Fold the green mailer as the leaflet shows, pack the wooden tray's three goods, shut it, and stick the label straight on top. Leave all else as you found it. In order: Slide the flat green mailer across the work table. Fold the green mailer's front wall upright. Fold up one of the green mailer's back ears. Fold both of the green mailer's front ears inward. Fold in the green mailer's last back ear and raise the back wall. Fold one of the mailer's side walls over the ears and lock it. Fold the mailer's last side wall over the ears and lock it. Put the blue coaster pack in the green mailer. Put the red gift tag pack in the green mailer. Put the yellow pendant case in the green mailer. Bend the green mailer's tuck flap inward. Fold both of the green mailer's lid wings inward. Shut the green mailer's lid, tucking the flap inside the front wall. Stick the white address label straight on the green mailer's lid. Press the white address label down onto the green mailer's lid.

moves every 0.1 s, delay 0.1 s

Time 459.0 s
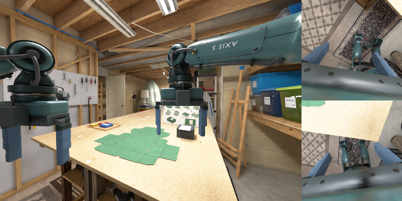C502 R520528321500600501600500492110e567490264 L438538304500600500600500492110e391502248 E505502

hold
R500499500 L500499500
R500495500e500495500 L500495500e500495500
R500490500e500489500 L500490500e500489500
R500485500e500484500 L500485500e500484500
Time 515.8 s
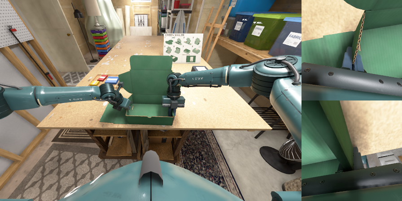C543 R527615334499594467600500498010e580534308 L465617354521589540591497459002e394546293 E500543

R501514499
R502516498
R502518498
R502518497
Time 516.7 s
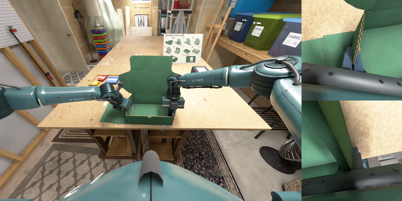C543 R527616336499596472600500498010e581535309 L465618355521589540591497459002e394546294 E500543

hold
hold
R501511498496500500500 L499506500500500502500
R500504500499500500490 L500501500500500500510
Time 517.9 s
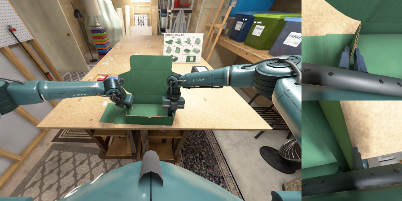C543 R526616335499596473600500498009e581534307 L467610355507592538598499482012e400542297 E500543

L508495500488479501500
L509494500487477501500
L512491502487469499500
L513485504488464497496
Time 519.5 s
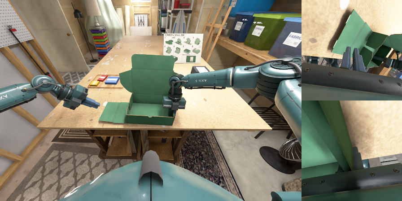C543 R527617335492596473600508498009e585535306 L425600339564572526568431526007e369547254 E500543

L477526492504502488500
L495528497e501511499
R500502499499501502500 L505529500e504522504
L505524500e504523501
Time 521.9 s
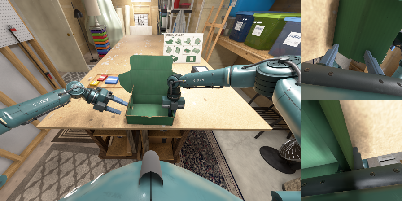C543 R527616335499596473600500498009e582534307 L468598335575566502566425502058e381560275 E500543

L519512498494511535493
L513515499492509537500
L505517500489506537493
L499515500488504536500e552481538
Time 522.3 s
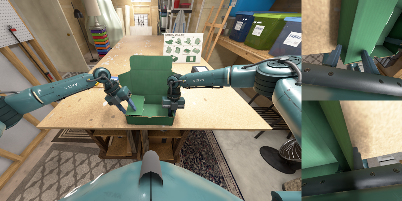C543 R527616335500596473600500498009e581534307 L473604335530594483595469498045e399552295 E500543

L496514500488502535500
L493516500489500533500
L491518500491499529493
L491515500495499522500
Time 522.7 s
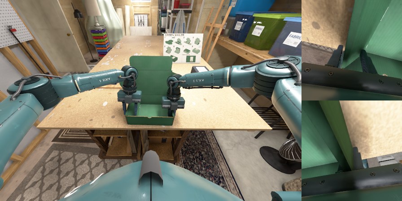C543 R527617335500596473600500498009e581534307 L471609335488594469599511498040e416548305 E500543

L493510500499500515491e522498506
L495506500500500503500e504496502
L495506500500500493490
L496506500499500489490
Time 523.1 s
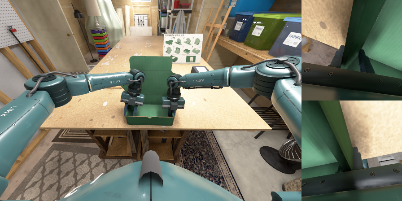C543 R527617335499596473600500498009e581535307 L469612335479592467598521497033e423547308 E500543

L496505500499500488490
L495504500499500487490
L494504500499500488490
L495507500500500493490
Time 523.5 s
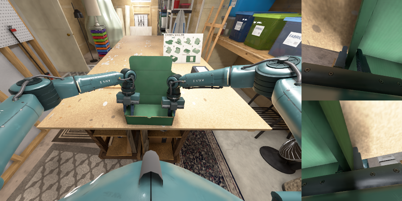C543 R526617335499596473600501498009e581535307 L469612335498594466600501497020e415550304 E500543

L496511500500500499491
L496515500
L496519500
L496519499
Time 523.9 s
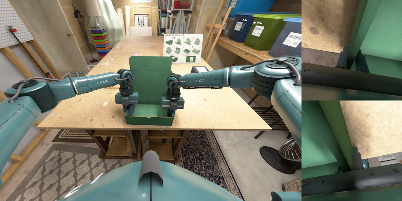C543 R526617335498596473600501497009e581535308 L469613336500594466600499497020e414551304 E500543

L495516499
hold
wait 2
L495511499
L495507499
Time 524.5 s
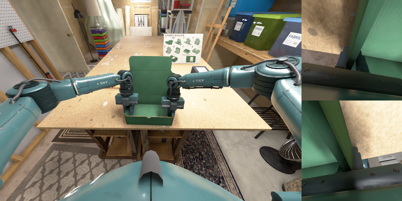C543 R526617335498596473600501497009e581535308 L469614335501594466600498497019e414551304 E500543

L495504499
L496501499
hold
L496501500499500502491
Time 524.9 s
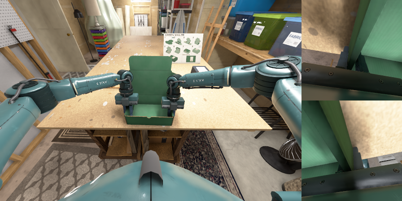C543 R526616335499596473600501498009e582534307 L469614335500594466600499497017e414551304 E500543

L497501500499500501492
L497501500500500501492
L498501500500500501493
L498501500500500501494
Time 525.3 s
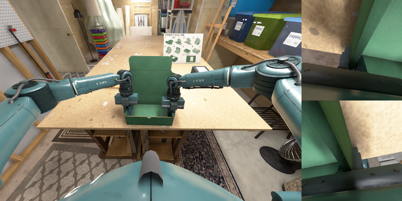C543 R526617335499596473600500498009e582535307 L469614335500594466600499497010e414551304 E500543

L499501500500500501495
L499501500500500501495
L499501500500500500495
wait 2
R502502500499501500507 L499501500500500500507
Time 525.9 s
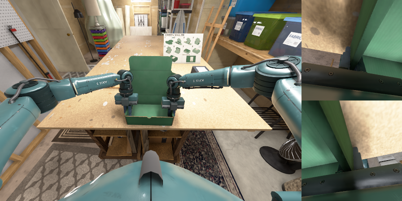C543 R526617335499596473600500498009e581535307 L468614335499594466600500497009e414551304 E500543

hold
R502503500 L500503500
R502506500 L500507500
R502508499498500500500 L500511500
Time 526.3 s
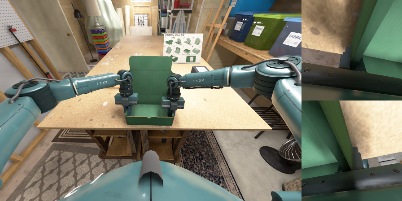C543 R526617335499596474600500498010e582535308 L468614335499594466600500497010e414551304 E500543

R502511499 L500514500
R502513499 L500515500
R502516499 L500516500
R502517499 L500514500
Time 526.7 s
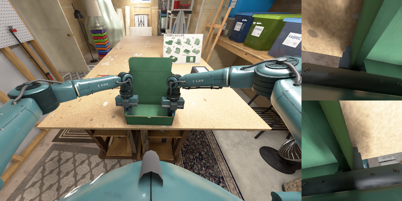C543 R526617336499596474600501498010e581535308 L468617336499594467600500497010e414552305 E500543

hold
hold
hold
L499516499
L499520499
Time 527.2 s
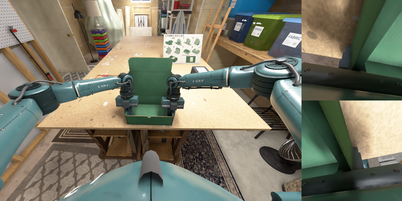C543 R526617336499596474600501498010e581535308 L468618336499595469600500497010e414553305 E500543

L499520498
hold
hold
R502520499
R502522499
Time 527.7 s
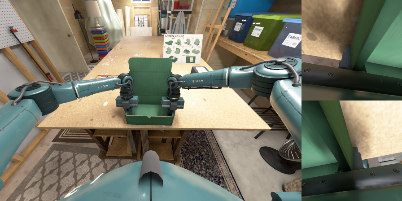C543 R526617336499596474600501498010e581536309 L468618337499596471600500497010e414553305 E500543

hold
hold
R501512500499500500490 L500510498497500500490
R500502500500500500500e503494498 L500501500499500500500
R500493500e500489499 L500493500
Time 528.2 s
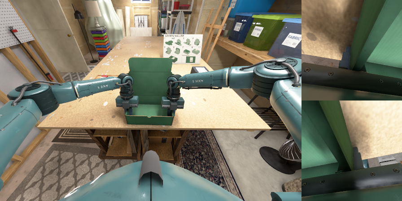C543 R526617335499597474600501498010e582534308 L468618336499596472600500497010e413552304 E500543

R501485501e501490499 L501485500499500500500
R503482506 L503482503
R505485511501499500500 L505485507500499500500
R505487514 L506487510500499500500
